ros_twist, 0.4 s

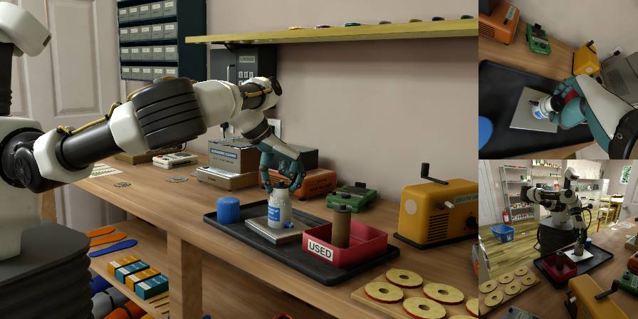R 454 -474 1019, 0 0 -100, 77 -64 0, 37, tips 16 23 123, 24 75 125, 7 75 124, -10 43 56, -22 42 51. Base. Camera -410 -965 1307, 80 56 -22, 58 -82 1

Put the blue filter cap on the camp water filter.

twist: {linear: {x: -0.001, y: 0.002, z: 0.033}, angular: {x: 0.00, y: 0.00, z: 0.03}}
gripper: {position: 0.074}
thumb: {thumb_x: -0.003, thumb_y: -0.053, thumb_z: 0.002}
index: {index_x: -0.002, index_y: 0.042, index_z: 0.003}
middle: {middle_x: 0.000, middle_y: 0.041, middle_z: 0.002}
ring: {ring_x: 0.001, ring_y: -0.004, ring_z: 0.015}
little: {little_x: 0.000, little_y: -0.002, little_z: 0.010}
cmd_vel: {linear: {x: 0.000, y: 0.000}, angular: {z: 0.000}}
